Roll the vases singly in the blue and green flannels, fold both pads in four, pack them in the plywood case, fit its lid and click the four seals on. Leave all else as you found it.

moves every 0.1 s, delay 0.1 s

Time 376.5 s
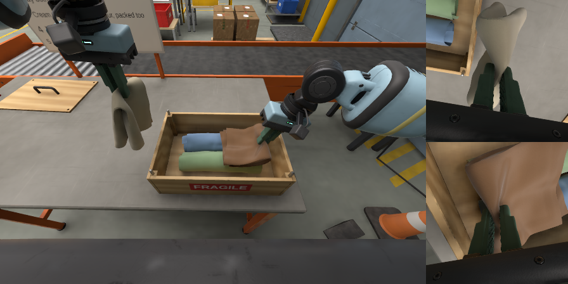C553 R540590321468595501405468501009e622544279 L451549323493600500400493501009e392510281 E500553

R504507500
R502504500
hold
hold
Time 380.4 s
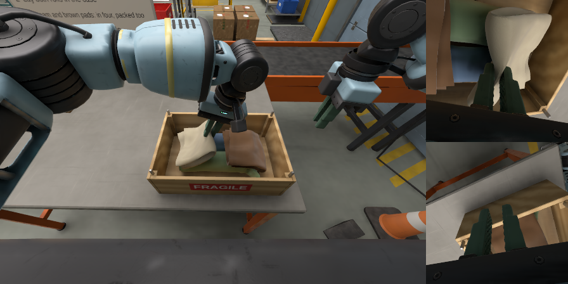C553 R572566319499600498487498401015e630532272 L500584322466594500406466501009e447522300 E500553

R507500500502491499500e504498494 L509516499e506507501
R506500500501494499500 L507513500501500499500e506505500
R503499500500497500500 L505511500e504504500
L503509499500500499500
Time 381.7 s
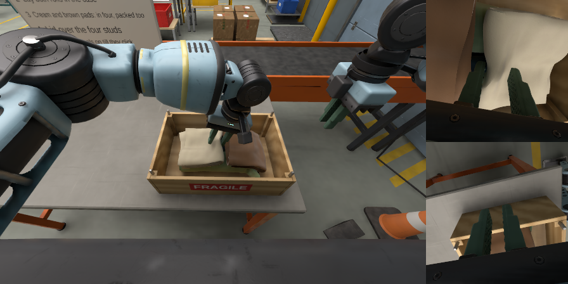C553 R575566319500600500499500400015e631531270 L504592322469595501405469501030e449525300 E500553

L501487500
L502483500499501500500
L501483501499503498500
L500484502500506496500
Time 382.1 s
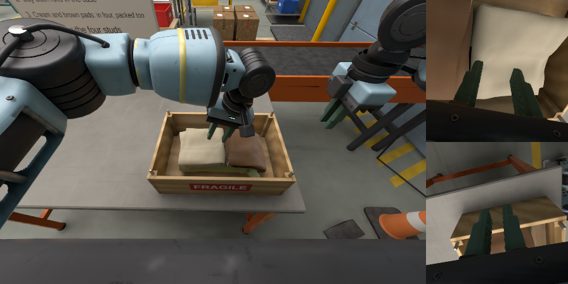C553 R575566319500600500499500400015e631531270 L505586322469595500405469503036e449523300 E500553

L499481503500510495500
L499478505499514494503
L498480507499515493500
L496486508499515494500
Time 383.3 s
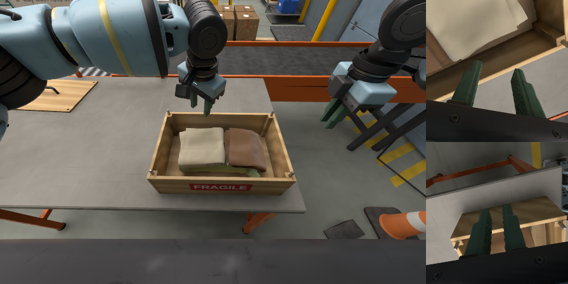C553 R575566319500600500499500400015e631531270 L490573341491598517425482564039e426519298 E500553

L473499530502517500500e481501496
L473499530503516499500
L473499529503516499500
L474500528503517500500
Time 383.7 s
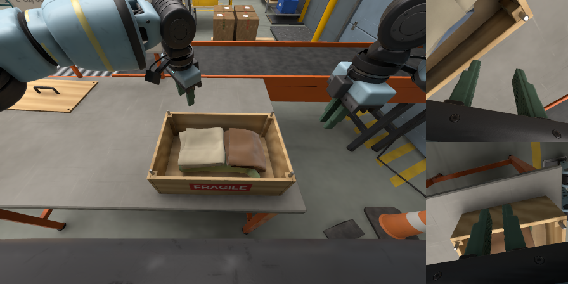C553 R575566319500600500499500400015e631531270 L478573354497598522443481580042e418521297 E500553

L475500527503516501500
L475501526503515502500
L477504524504515503500
L476508524505515504500
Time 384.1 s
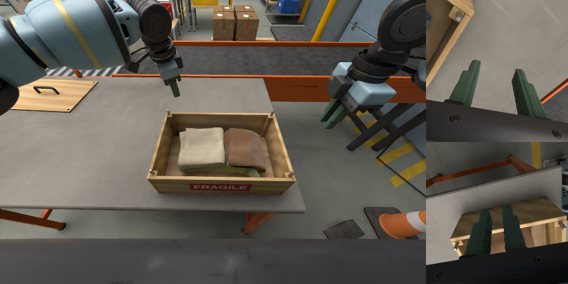C553 R575566319500600500499500400015e631531270 L469573365501597526461477589042e414523296 E500553

L476513524506515505500
L476515524506514505500
L475518524506514505500e494508499
L476520523506514505503
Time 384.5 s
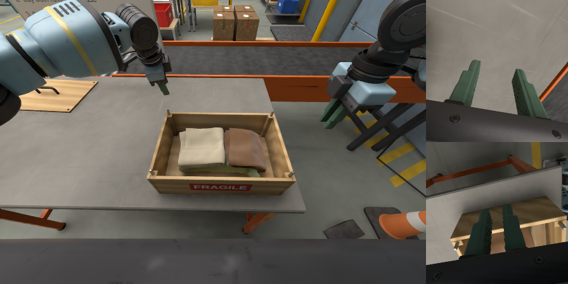C553 R575566319500600500499500400015e631531270 L456580377501594534487466593042e411528295 E500553

L479518520505512504500
L482515516504510503500
L487511512503508502500
L491508508502505502500
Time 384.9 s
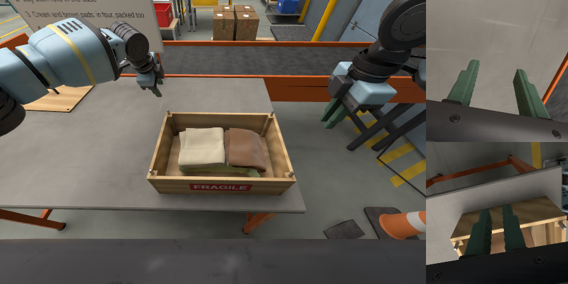C553 R575566319500600500499500400015e631531270 L449586383502592539502460592045e409531295 E500553

L495505504
hold
L500500500500500500500
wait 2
B500501500
B501504500
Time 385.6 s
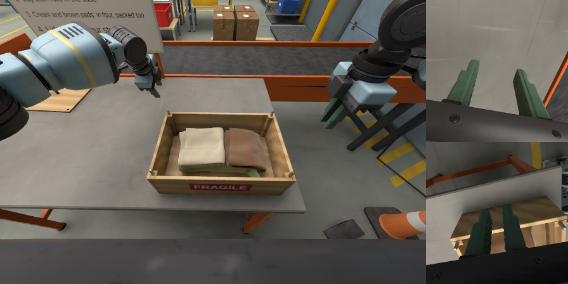C553 R575566319500600500499500400015e631531270 L447588385503591540506459591045e409533295 E500553

B501506500
B501508500
B502510500
B502513500
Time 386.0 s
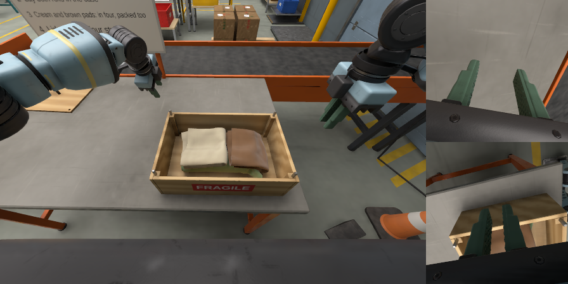C553 R575566319500600500499500400015e631531270 L447588385503591540506459591045e409533295 E500553

B502515500
B503517500
B503519500
B503521500
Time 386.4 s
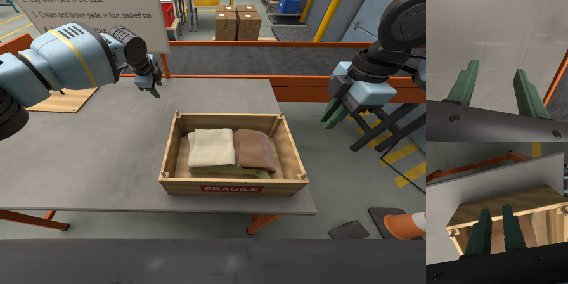C553 R575566319500600500499500400015e631531270 L447588385503591540506459591045e409533295 E500553

B504523500
B504525500
B504527500
B505528500
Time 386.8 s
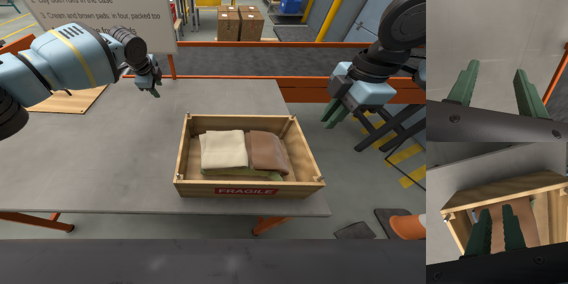C553 R575566319500600500499500400015e631531270 L447588385503591540506459591045e409533295 E500553

B505530500
B505532500
B505533500
B506534500
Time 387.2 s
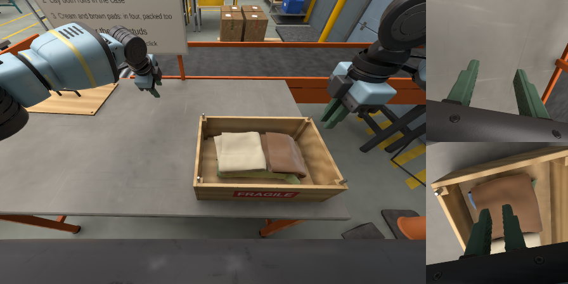C553 R575566319500600500499500400015e631531270 L447588385503591540506459591045e409533295 E500553

B506535499
B506536499
B506537500
B506538500
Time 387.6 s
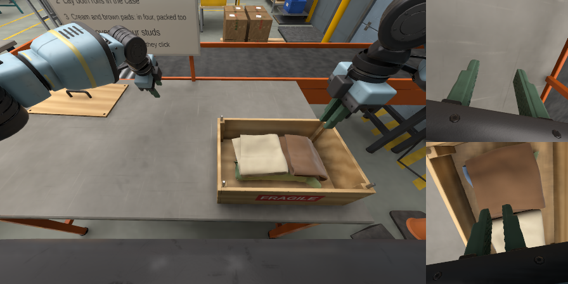C553 R575566319500600500499500400015e631531270 L447588385503591540506459591045e409533295 E500553

B506539500
B506539500
B507539500
B507540500
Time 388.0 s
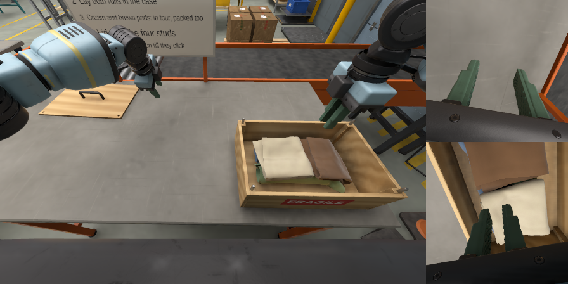C553 R575566319500600500499500400015e631531270 L447588385503591540506459591045e409533295 E500553

B506540500
B506540500
B506539500
B507539500
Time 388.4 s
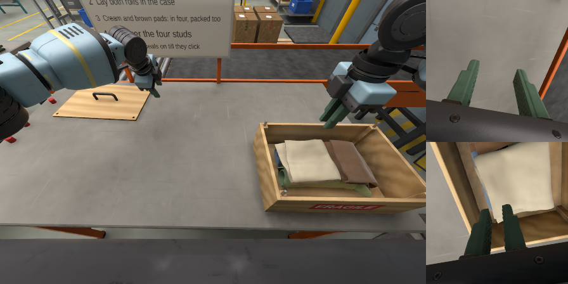C553 R575566319500600500499500400015e632531270 L447588385503591540506459591045e409533295 E500553

B507538500
B506538500
B506537500
B506537499
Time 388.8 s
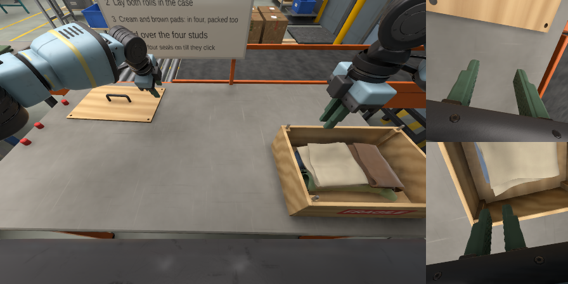C553 R575566319500600500499500400015e631531270 L447588385503591540506460591045e409533295 E500553

B506536499
B505534500
B505533500
L501499500 B505532500
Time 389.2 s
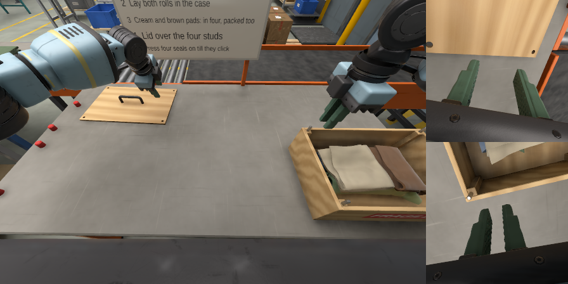C553 R575566319500600500499500400015e632531270 L447588385503591540506460591045e409533295 E500553

B505530500
B505528500
B505527500
B504525500
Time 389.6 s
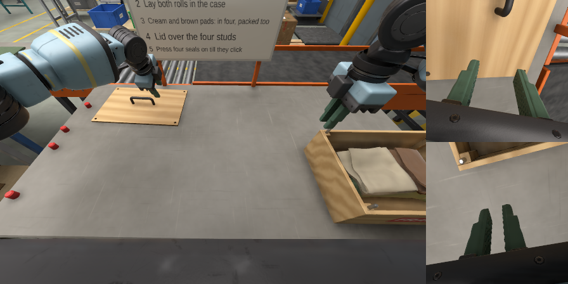C553 R575566319500600500499500400015e632531270 L447588385503591540506459591045e410533295 E500553

B503523500
B503521500
B503519500
B503517500
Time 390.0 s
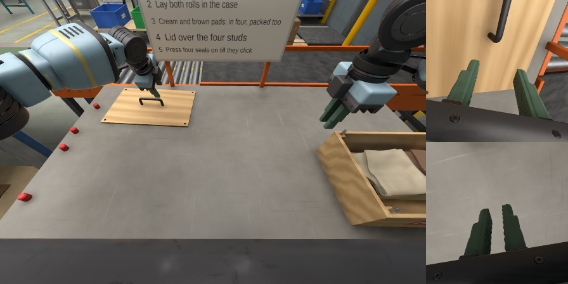C553 R575566319500600500499500400015e631531270 L447588385503591540506459591045e409533295 E500553

B503515500
B502513500
B502511500
B502509500
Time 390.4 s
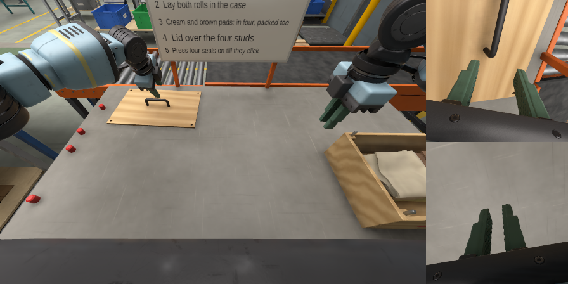C553 R575566319500600500499500400015e631531270 L447588385503591540506459591045e410533295 E500553

B501506500
B500504500
hold
hold
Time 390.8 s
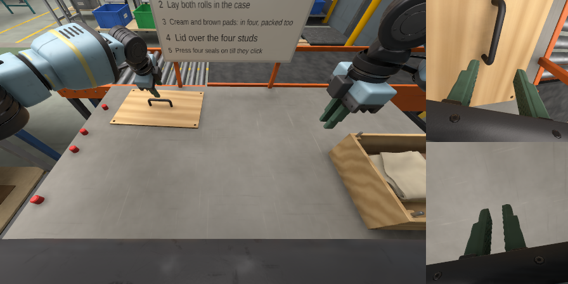C553 R575566319500600500499500400015e631531270 L447588385503591540506460591045e409533295 E500553

hold
hold
hold
hold
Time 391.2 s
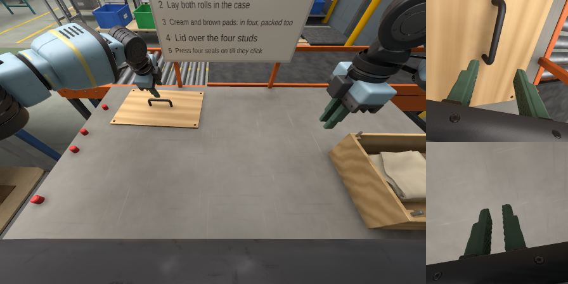C553 R575566319500600500499500400015e631531270 L447588385503591540506459591045e409533295 E500553

L497504501
L494508502500500500497
L491512503
L490515504
L491517504
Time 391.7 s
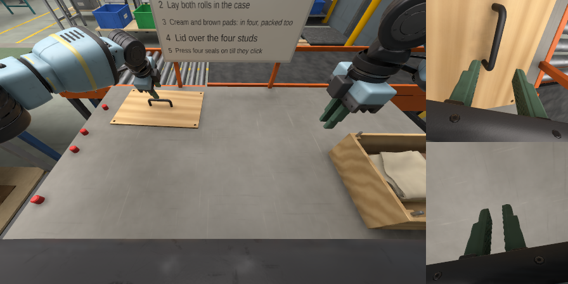C553 R575566319500600500499500400015e631531270 L444592386503591540506459591042e409536295 E500553

L493517505
L496517506
L498517506500500500494
L499518506
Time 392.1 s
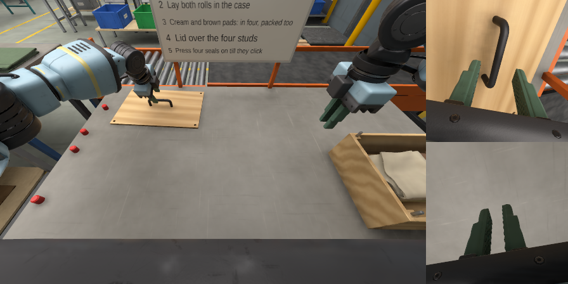C553 R575566319500600500499500400015e631531270 L442598388503591540506460591042e410539296 E500553

L500517507
L500515506
L501512506500500500496
L500510504
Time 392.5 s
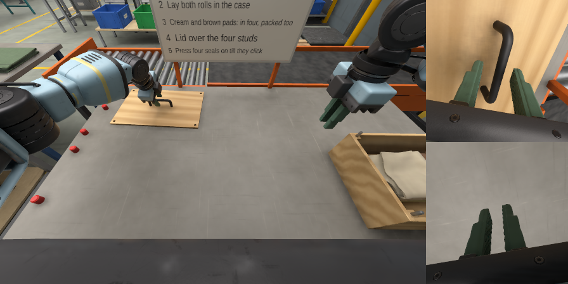C553 R575566319500600500499500400015e631531270 L442606391503591540506460591036e415544297 E500553

L501507503
L500503502
hold
hold
